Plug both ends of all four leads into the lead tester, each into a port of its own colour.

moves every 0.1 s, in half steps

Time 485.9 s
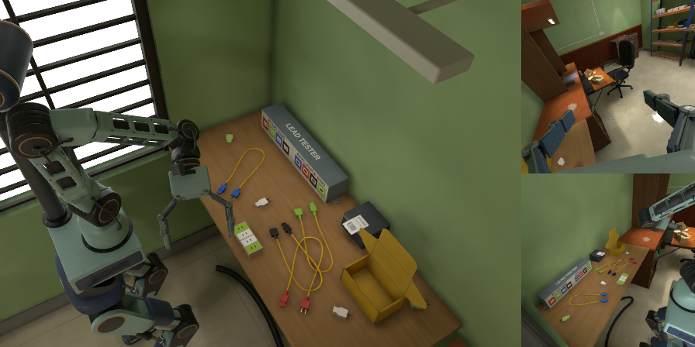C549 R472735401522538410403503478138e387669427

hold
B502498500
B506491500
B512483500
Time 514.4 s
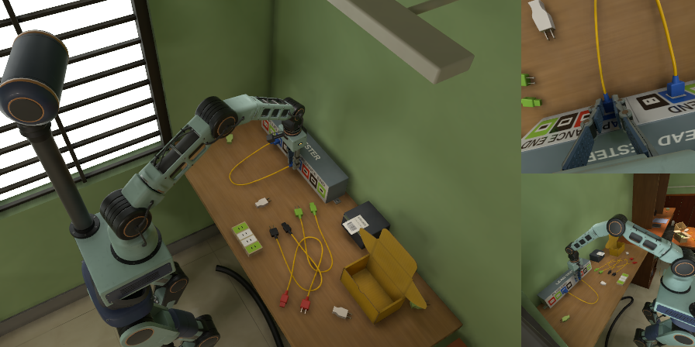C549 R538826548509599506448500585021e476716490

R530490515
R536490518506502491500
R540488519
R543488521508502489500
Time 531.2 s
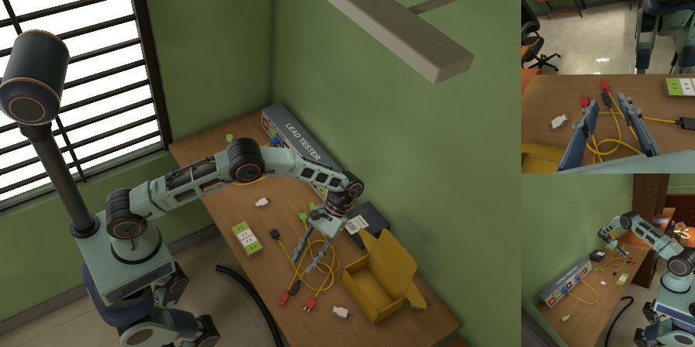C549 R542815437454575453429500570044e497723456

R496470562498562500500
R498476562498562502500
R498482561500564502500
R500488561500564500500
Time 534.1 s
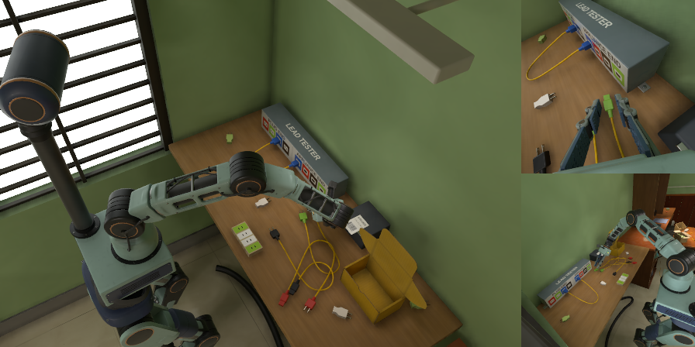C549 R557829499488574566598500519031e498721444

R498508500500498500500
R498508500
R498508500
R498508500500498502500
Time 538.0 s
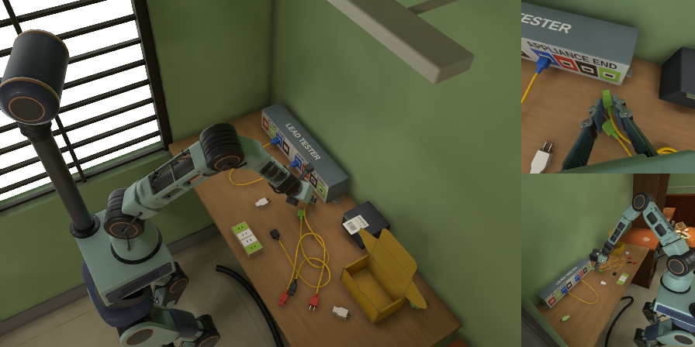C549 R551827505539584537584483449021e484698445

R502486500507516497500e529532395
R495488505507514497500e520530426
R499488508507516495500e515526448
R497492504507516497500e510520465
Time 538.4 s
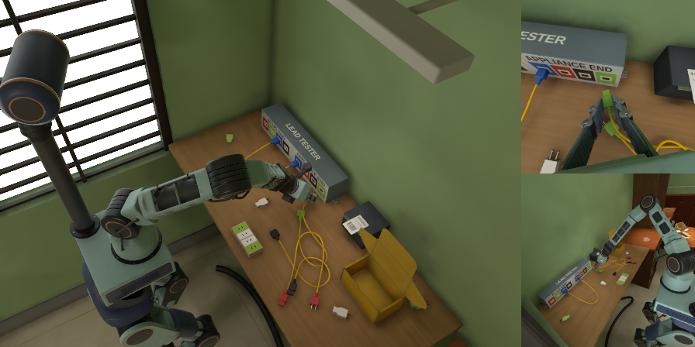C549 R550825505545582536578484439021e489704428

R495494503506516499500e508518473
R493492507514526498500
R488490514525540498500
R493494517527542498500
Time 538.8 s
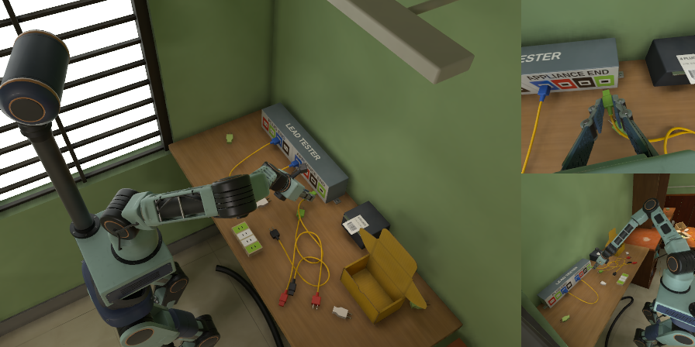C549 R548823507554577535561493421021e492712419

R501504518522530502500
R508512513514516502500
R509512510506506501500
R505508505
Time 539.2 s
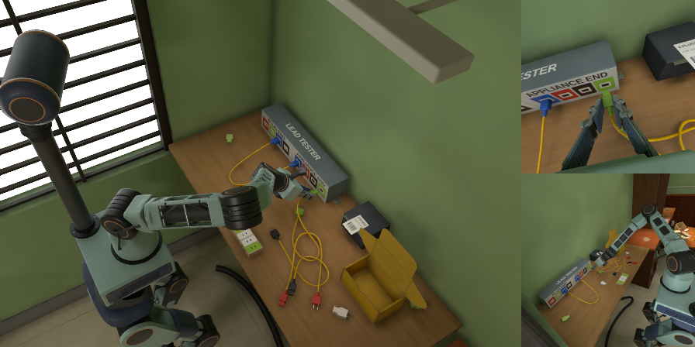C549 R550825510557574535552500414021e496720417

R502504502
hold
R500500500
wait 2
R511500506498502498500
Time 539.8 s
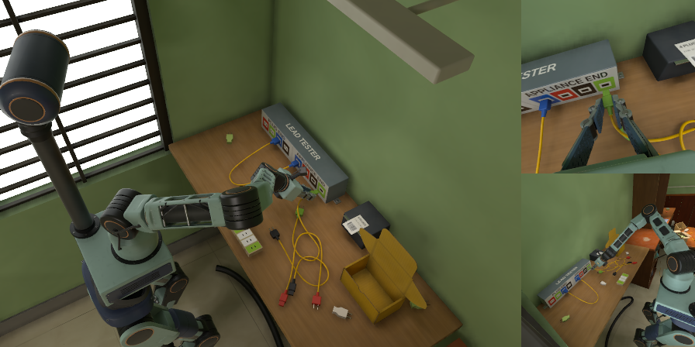C549 R550826510557574535552500414021e496720417

R520500511
R518502511498502500500
R511500506
R510498504
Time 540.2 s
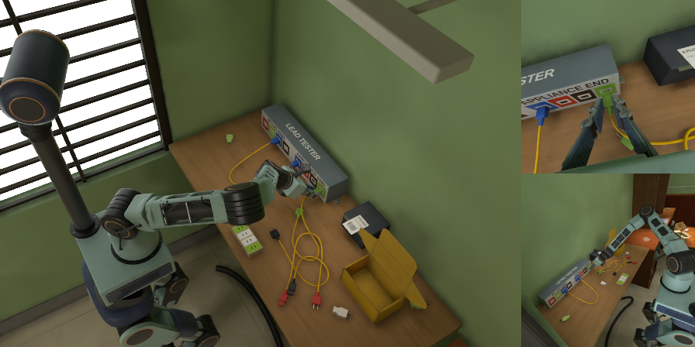C549 R554826512558574533551498414021e497721421

R510500504500500498500
R511500506
R513498506
hold
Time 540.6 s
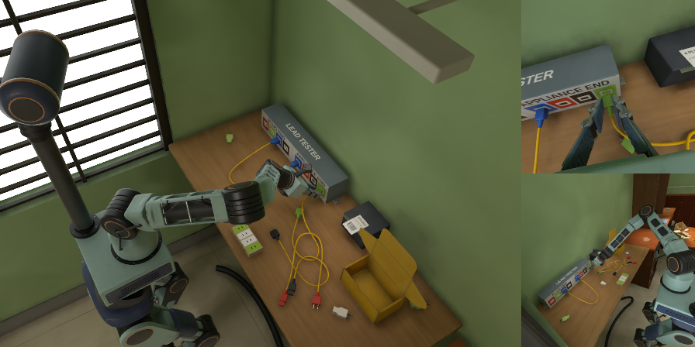C549 R555826512558574533551498414021e497721421

R510496504
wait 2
R512498504
R515498507503500494500
R519498509
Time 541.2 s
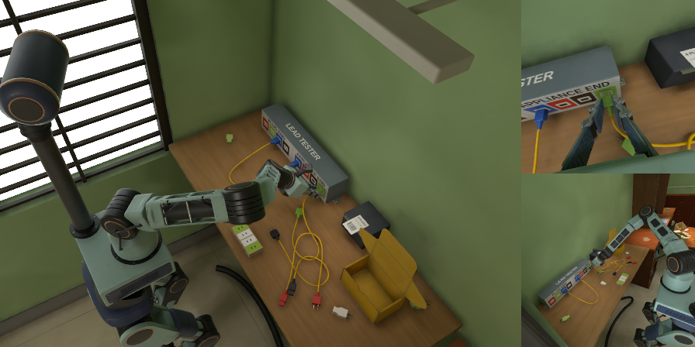C549 R556826513559574534551498414021e498722422

R519496509
R523496510501502494500
R526496512
R530496513
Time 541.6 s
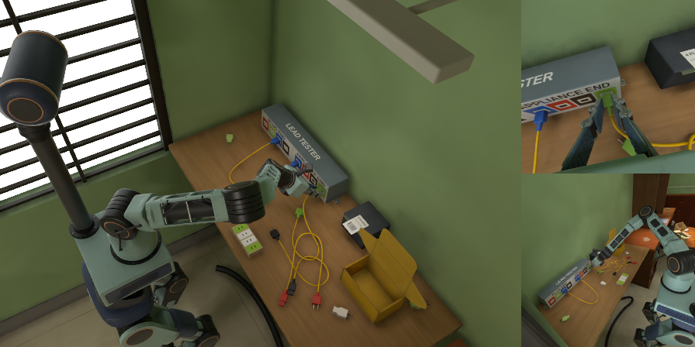C549 R556826513559574533551498414021e498722423

R532494515503500492500
R536494516
R534494516
R538494516506500491500
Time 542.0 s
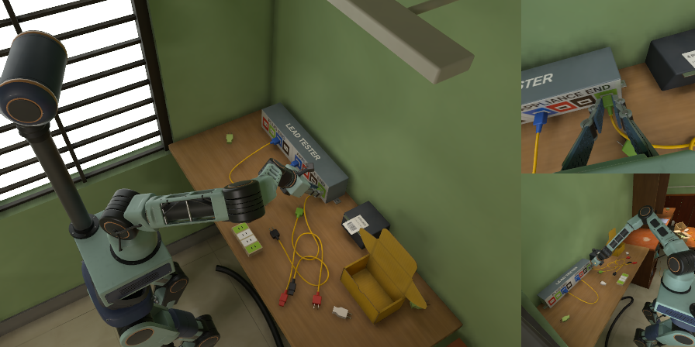C549 R557826514558574533551498414021e498722423

R543492519506502489500
R547492522
R504506503500500500500
hold
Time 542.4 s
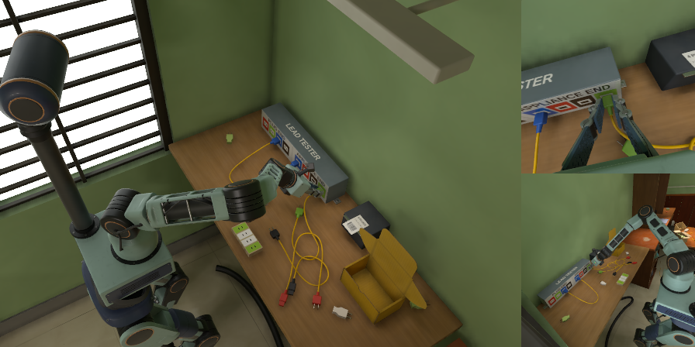C549 R557826514558574533551498414021e498721423

hold
hold
hold
hold
R502502500
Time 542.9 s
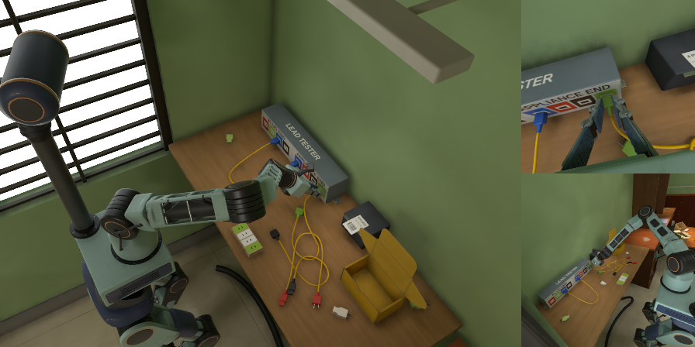C549 R557826514558574533551498414021e498722423

hold
hold
hold
R500500500
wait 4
R500500500500500500523
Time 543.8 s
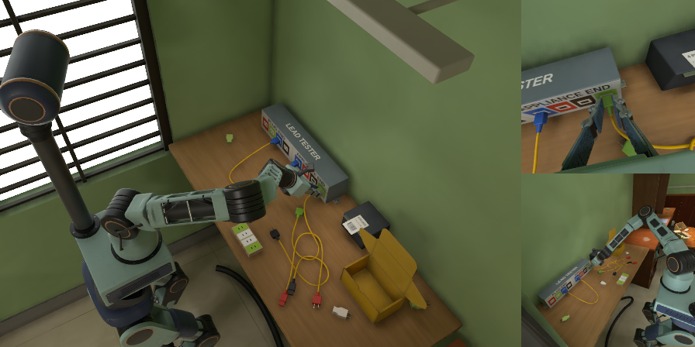C549 R557826514558574533551499414021e498721423

hold
hold
hold
hold
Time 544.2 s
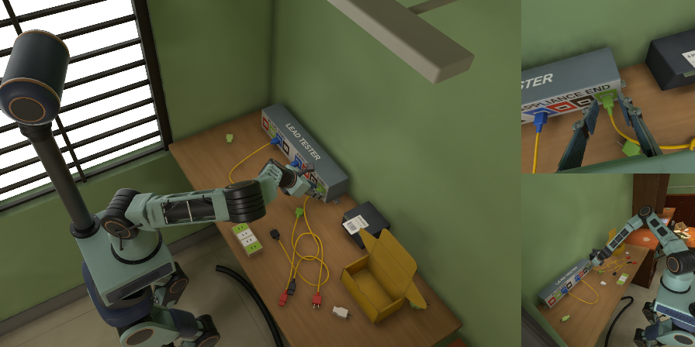C549 R557826514558574533551499414044e498721423

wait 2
R496494497
R491484492500502502500
R484468487500504502500
R478454476499514504500
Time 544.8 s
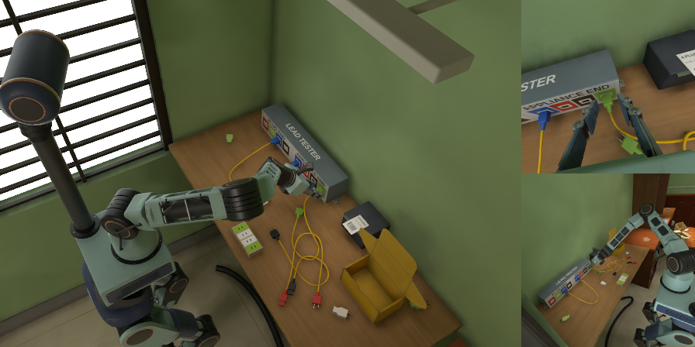C549 R555822512558575533550499413044e496717422

R479446456501528506500
R480450438501540508500
R481464420500550512500
R480476412500558512500
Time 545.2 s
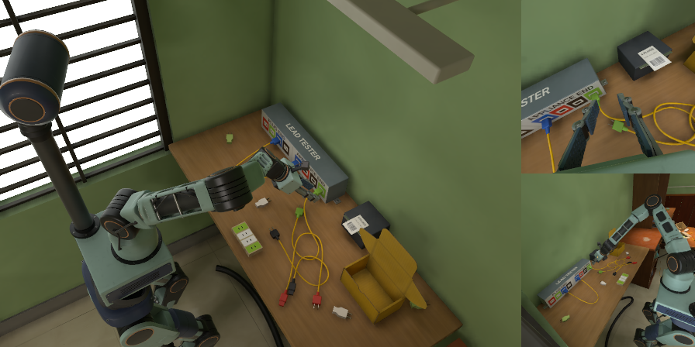C549 R550812499560578517524502403044e488705420

R481486408500564510500e480474499
R480494412498564510500e489486502
R480500414498564510500
R479502416497566508500
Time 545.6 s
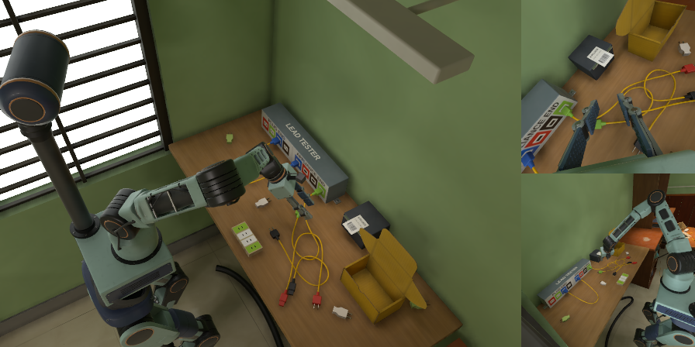C549 R546810480556582489477503403044e484701420

R479504418495566507500
R478506422495564505500e508508511
R479508420495566503500e513512506
R478508422493564503500e513514506
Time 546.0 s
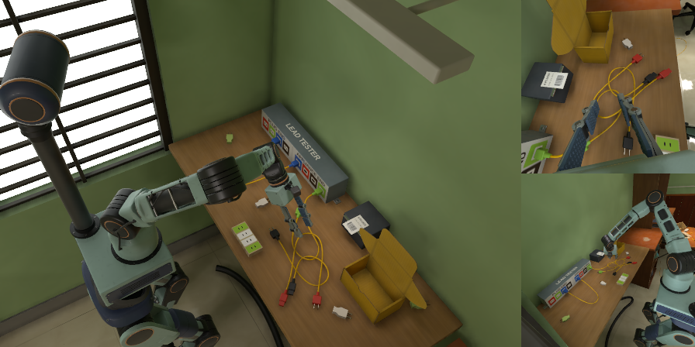C549 R541811462541583463434499425044e485701422

R478508422493564503500
R475510419492564501500
R475512417490564498500
R475516417490562498500e518526491
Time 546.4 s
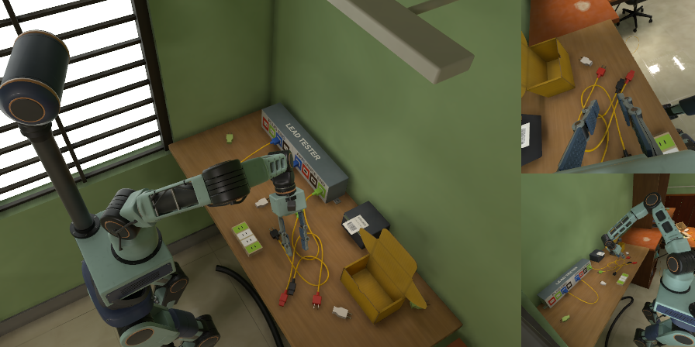C549 R536813445518581444407496464044e488704423

R476520413490562498500e517530483
R478528413488558496500e517530483
R480536422488552496500e519534483
R484544437490540496500e519538483
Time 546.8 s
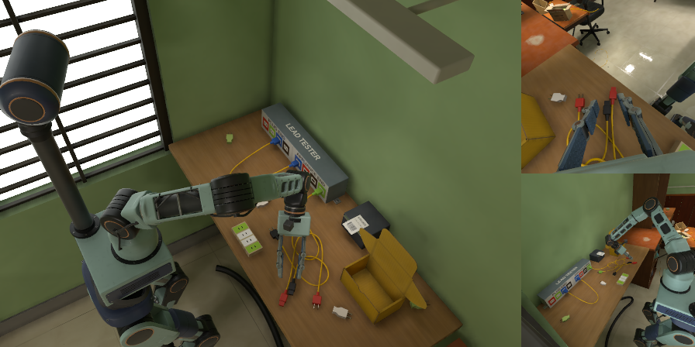C549 R531819426493576436400497508044e491711419

R489548454494526497500
R493542470496516497500
R496528485
R499516494
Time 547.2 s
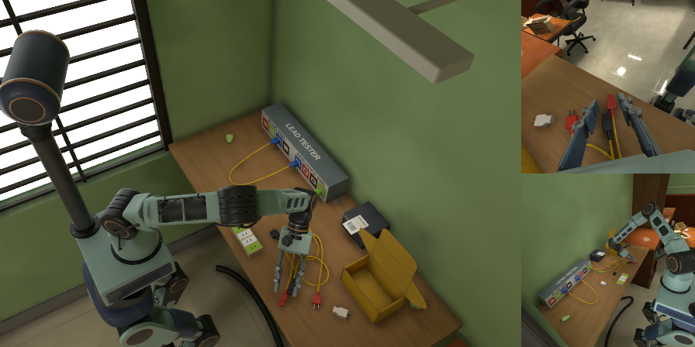C549 R529828419485574435403499522044e494718417

R500506498500500500500
R500504500
hold
hold
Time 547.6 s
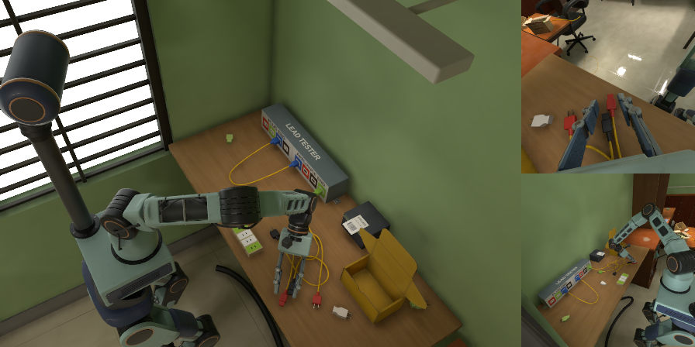C549 R529829419484574435403499523044e495718417

hold
R498502500500502500500
R498506502500508500500
R498508502500512500500
R498510502500514500500
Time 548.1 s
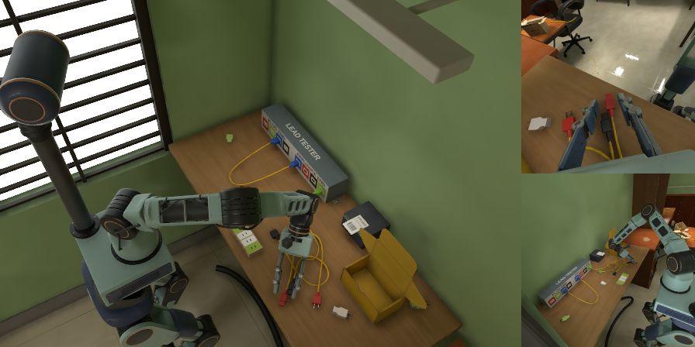C549 R528830419481574436404499528044e496720417

R496510501500510498500
R498510502
R500512500500502500500
R502512500
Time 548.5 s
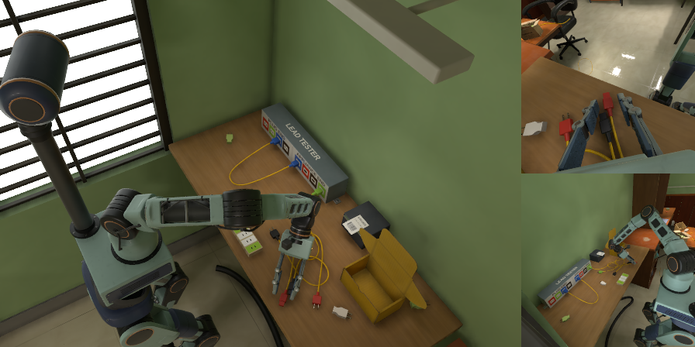C549 R528832419478574437405500532044e497722417

R500510500
R500508500
R500508500
R500508500
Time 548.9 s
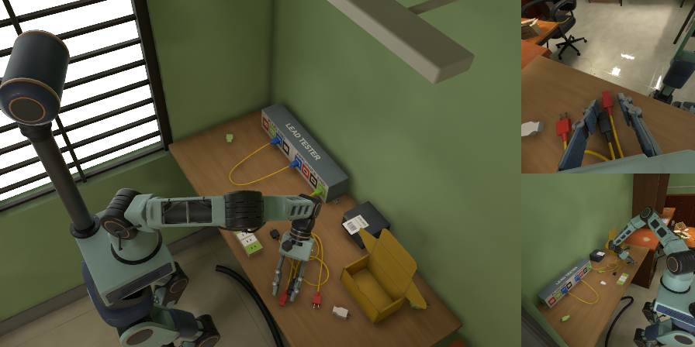C549 R528834419478574437405500533044e497723418

R500508500
R500506500
R500500500
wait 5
R500500500500500500460
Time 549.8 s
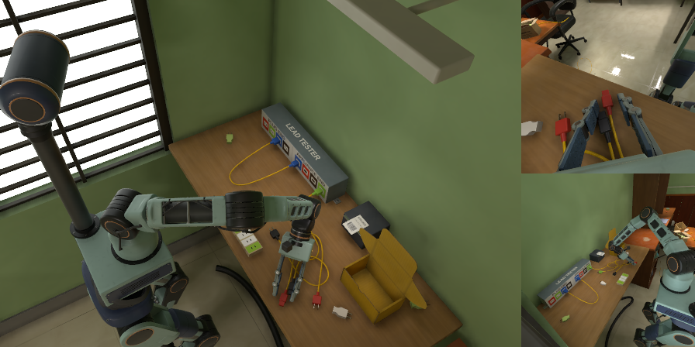C549 R528835419478574437405500533044e498724418

R500498500500500500460
R500496498500500500460
R500496498500500500464
hold
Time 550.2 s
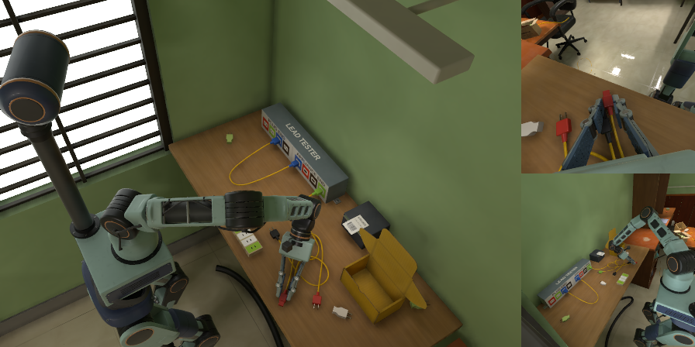C549 R528835419478574437405500533021e497723418

hold
hold
hold
R500490500
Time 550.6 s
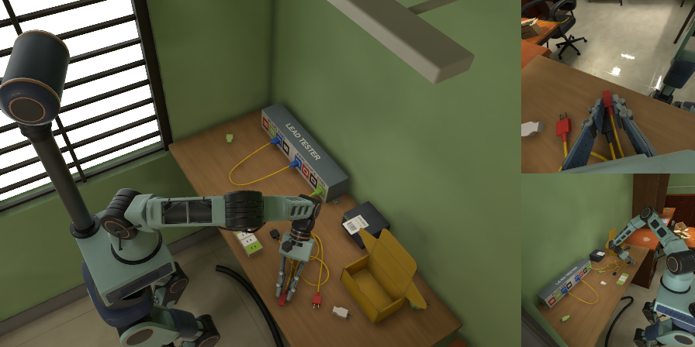C549 R528834419478574437405500533021e497723418

R498478502
R496462512500498500500
R496450526502492500500
R496448552506482503500
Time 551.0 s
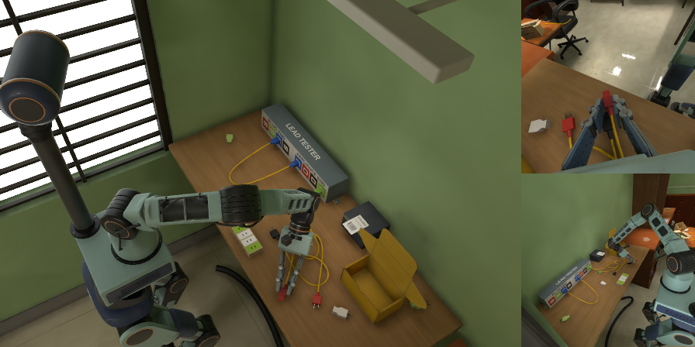C549 R527827422480575437405500530021e495717418

R494456576510470504500e485464520
R495472592512456502500e486470522
R500486597516446503500
R505494596516440501500
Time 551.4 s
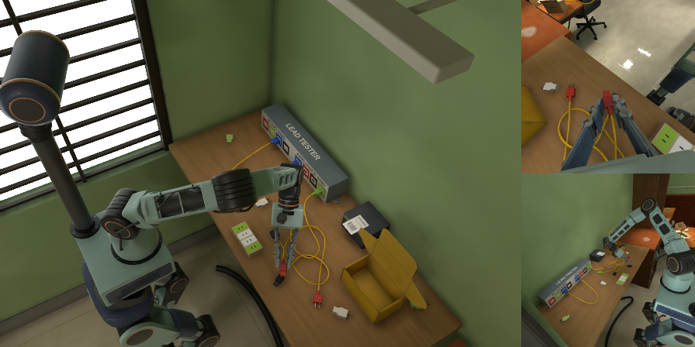C549 R527820441498580440400497498021e491710424

R508498590516440499500
R508498586516438499500e489480506
R509498584515438496500e490484500
R510500579511438494500e488484500
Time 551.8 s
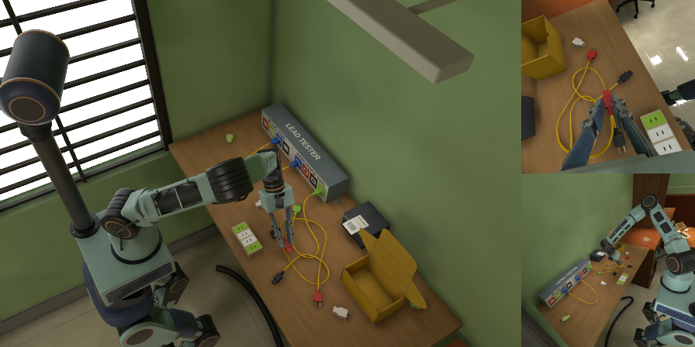C549 R529820460525586455412501453021e489705426

R508500578510438491500e489486502
R507498580509438491500e490488500
R508498578508438491500e492490501
R508500578504438488500e497494504
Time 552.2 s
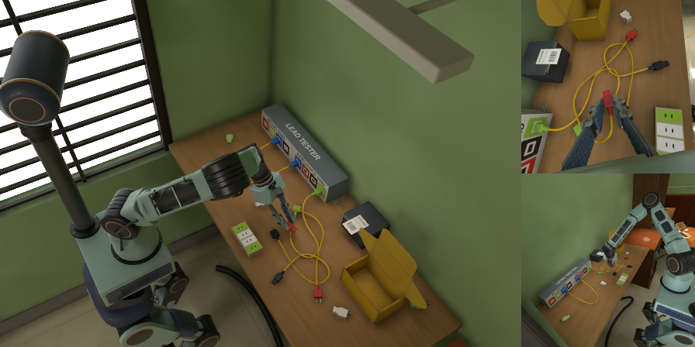C549 R530819477547585477443509418021e487703427

R507500580502436488500e501498504
R507498582500438488500e503504507
R507498584498438488500e505508509
R504498590496438487500e508510513
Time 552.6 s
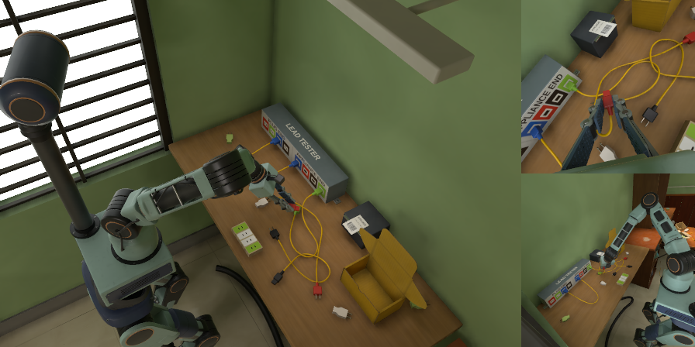C549 R532819495559580503488512401021e488703429

R503498594494440487500
R504500598494442487500
R502502600492444489500
R503508592491452490500
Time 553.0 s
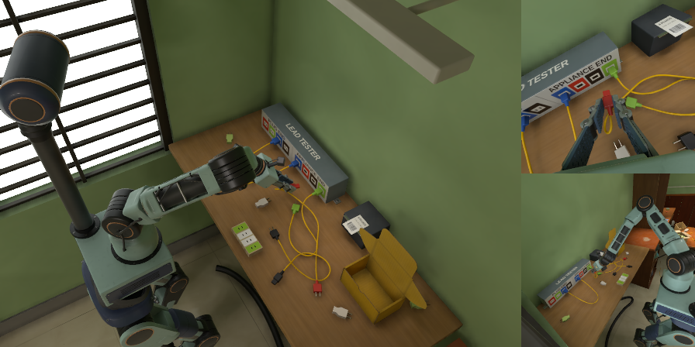C549 R533819517560576525533505406021e490706436

R507514580495464493500
R513520559497478495500
R518524539498488498500
R517520521
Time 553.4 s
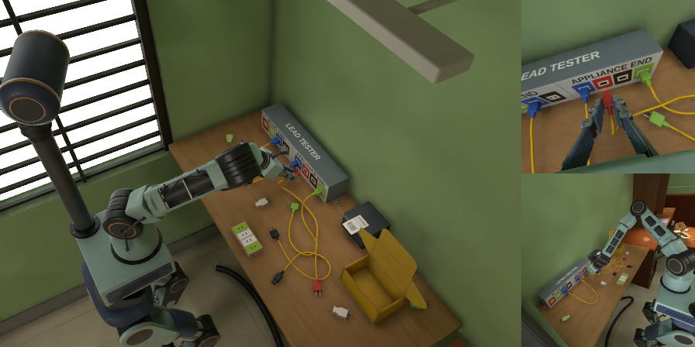C549 R535824531557575533551499414021e494712443

R511512510
R506506503
R502504500500500500500
hold
